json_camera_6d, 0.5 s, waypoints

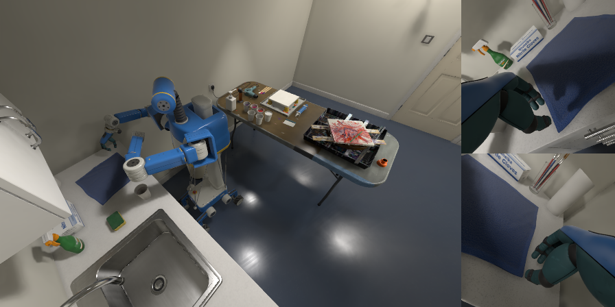R -895 -42 1302, 3 65 76, -75 52 -42, 24, tips 15 27 124, 21 66 126, 4 66 125. L -650 81 1187, 3 65 76, 54 -65 54, 24, tips 15 -28 124, 21 -66 126, 4 -66 125. Base. Camera 1171, -2 -65 -76
{"right": {"position": [-0.895, -0.042, 1.302], "rotation": [0.665, 0.556, -0.498, -0.746, 0.519, -0.417], "gripper": 0.024, "thumb": [0.015, 0.027, 0.124], "index": [0.021, 0.066, 0.126], "middle": [0.004, 0.066, 0.125]}, "left": {"position": [-0.650, 0.081, 1.187], "rotation": [-0.842, -0.396, 0.366, 0.539, -0.651, 0.535], "gripper": 0.024, "thumb": [0.015, -0.028, 0.124], "index": [0.021, -0.066, 0.126], "middle": [0.004, -0.066, 0.125]}, "base": [0.000, 0.000, 0.000]}

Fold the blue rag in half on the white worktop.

{"right": {"position": [-0.891, 0.001, 1.333], "rotation": [0.665, 0.557, -0.498, -0.746, 0.519, -0.417], "gripper": 0.024, "thumb": [0.015, 0.028, 0.124], "index": [0.021, 0.066, 0.126], "middle": [0.004, 0.066, 0.125]}, "left": {"position": [-0.649, 0.109, 1.231], "rotation": [-0.851, -0.387, 0.354, 0.524, -0.656, 0.543], "gripper": 0.024, "thumb": [0.015, -0.028, 0.124], "index": [0.021, -0.066, 0.126], "middle": [0.004, -0.066, 0.125]}, "base": [0.000, 0.000, 0.000]}
